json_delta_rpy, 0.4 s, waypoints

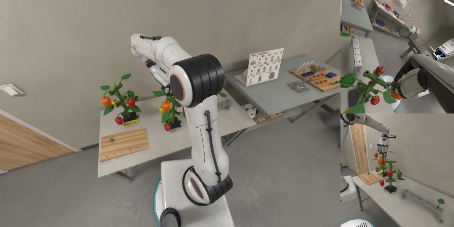R 523 104 427, -8 -3 -100, -56 -83 7, 0, tips 22 53 176, 23 81 177, 10 64 89, -15 61 80, -31 59 73. Base. Camera 16 150 910, 60 -6 -80, -9 -100 0

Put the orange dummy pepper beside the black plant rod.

{"arm": {"position": {"x": 3.2, "y": -2.4, "z": -3.1}, "rotation": {"roll": 0.7, "pitch": 1.2, "yaw": 0.7}, "thumb": {"thumb_x": 2.3, "thumb_y": 17.9, "thumb_z": -6.0}, "index": {"index_x": 2.2, "index_y": -16.5, "index_z": -6.3}, "middle": {"middle_x": -0.1, "middle_y": -0.6, "middle_z": 0.5}, "ring": {"ring_x": 0.5, "ring_y": -0.2, "ring_z": 0.0}, "little": {"little_x": 0.8, "little_y": -0.2, "little_z": 0.5}}}
